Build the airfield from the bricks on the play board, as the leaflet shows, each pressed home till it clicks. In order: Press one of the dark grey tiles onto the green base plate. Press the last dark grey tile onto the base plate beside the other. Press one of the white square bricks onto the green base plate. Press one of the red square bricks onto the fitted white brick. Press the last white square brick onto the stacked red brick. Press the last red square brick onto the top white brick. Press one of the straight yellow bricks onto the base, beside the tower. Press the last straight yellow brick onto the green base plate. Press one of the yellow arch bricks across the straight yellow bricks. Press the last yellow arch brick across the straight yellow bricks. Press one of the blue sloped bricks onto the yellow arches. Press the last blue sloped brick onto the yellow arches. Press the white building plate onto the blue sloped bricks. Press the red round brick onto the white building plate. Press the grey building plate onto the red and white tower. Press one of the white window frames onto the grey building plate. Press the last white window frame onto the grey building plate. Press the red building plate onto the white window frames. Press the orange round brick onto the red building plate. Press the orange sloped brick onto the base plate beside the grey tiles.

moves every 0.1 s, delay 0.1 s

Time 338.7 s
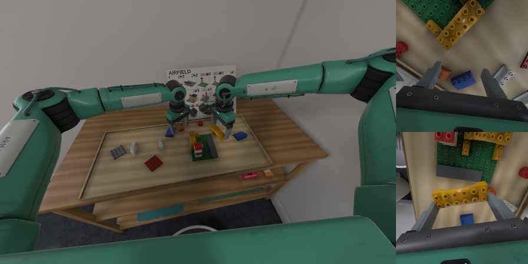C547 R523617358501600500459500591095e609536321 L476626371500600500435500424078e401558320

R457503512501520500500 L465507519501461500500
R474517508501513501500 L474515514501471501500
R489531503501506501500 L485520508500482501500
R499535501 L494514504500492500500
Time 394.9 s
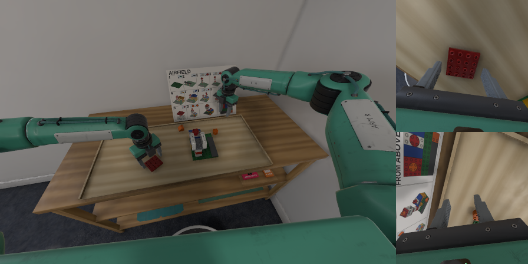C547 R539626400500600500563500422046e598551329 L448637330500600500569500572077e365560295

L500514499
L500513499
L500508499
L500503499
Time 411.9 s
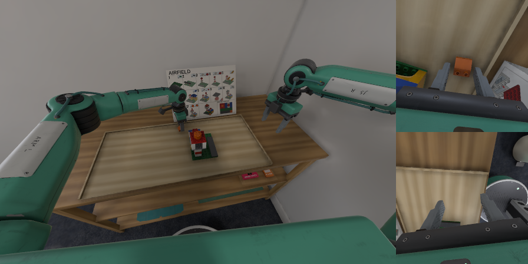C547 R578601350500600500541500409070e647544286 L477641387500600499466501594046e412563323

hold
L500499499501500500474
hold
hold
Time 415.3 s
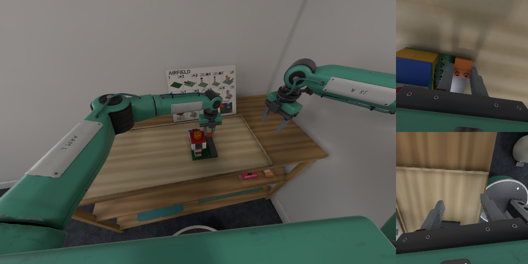C547 R578601350500600500541500409070e647543286 L517639372501600499599500516030e437566327

hold
L499502499
L499505499
L500508499
L500511499
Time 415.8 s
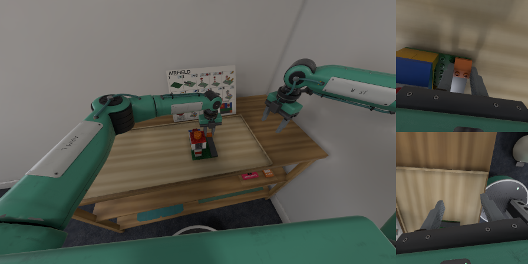C547 R578601350500600500541500409070e647543286 L517640373501600499599500515030e437567327

L499510499
hold
hold
L499504499
L499500499500500500500
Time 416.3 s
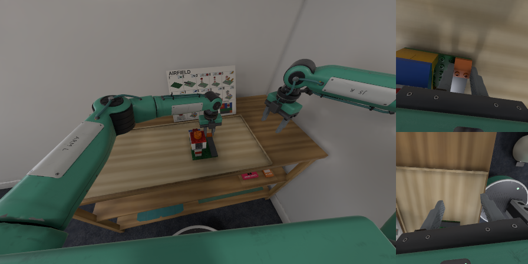C547 R578601350500600500541500409070e647544287 L517640373500600500599500515030e437567327

L499499499
L499499499500500500510
L499499498500500500508
hold
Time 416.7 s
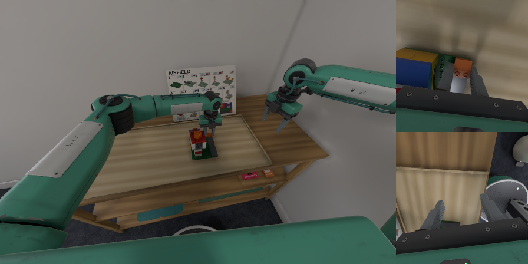C547 R578601350500600500541500409070e647543286 L517640372500600500599500516036e437567326

hold
L499497499
L499486499
L499473499
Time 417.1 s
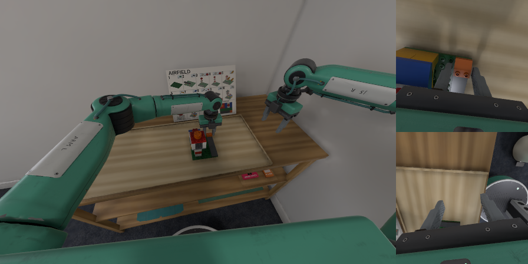C547 R578601350500600500541500409070e647543286 L517640372500600500599500516038e437567326

L498460498e498478501
L495452494e494471500
L485449485
L474450475500500500506
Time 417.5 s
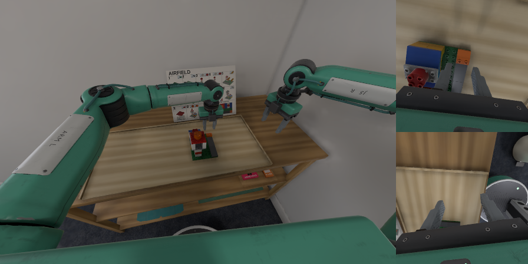C547 R578601350500600500541500409070e647543286 L516624371500600500599500515038e434557327

L465451467
L459456460499500500507e452474488
L457470457e451480485
L457485457499500500508
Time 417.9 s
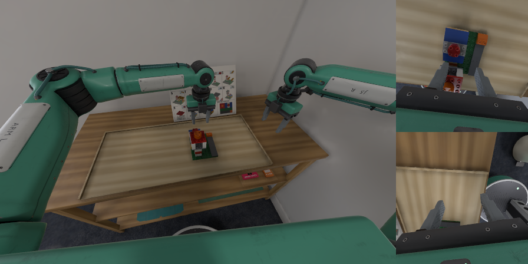C547 R578601350500600500541500409070e647543286 L502603358500600500599499515051e415545323

L457496458
L457500457
L457500457
L457500457e457498474
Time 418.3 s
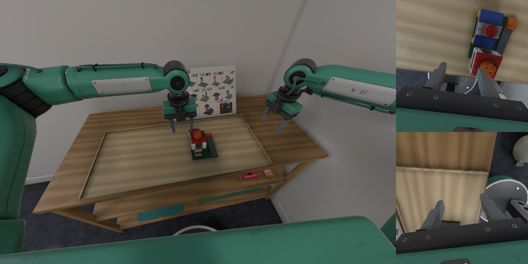C547 R578601350500600500541500409070e647543286 L483599340501600500599499515059e393542315

L458500458
L461500461
L471503471
L482506481
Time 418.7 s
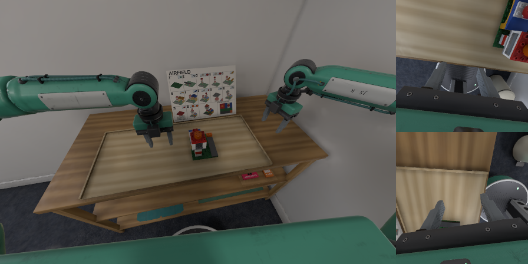C547 R578601350500600500541500409070e647544286 L465600323501600500599499515059e374542302

L491505491
L497501497500500501500
hold
hold
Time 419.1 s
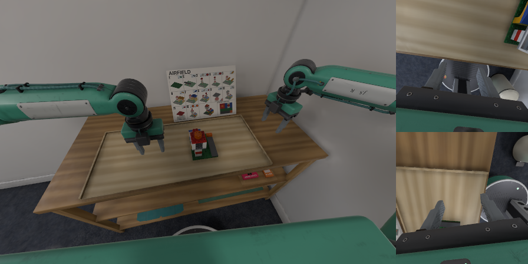C547 R578601350500600500541500409070e647544286 L461601318500600500599500515059e369543298

hold
hold
L499500499
hold
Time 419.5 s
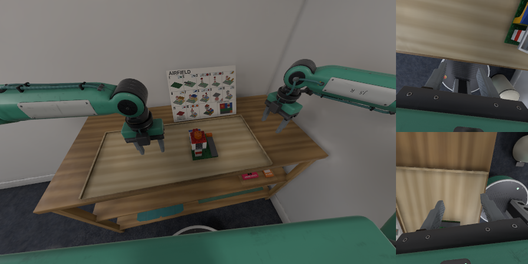C547 R578601350500600500541500409070e647544286 L461601318500600500599500515059e370543299

L499500499
hold
hold
hold
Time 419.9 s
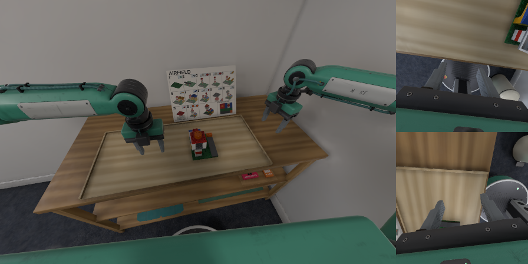C547 R578601350500600500541500409070e647544286 L460602318500600500599500515059e369544299

done
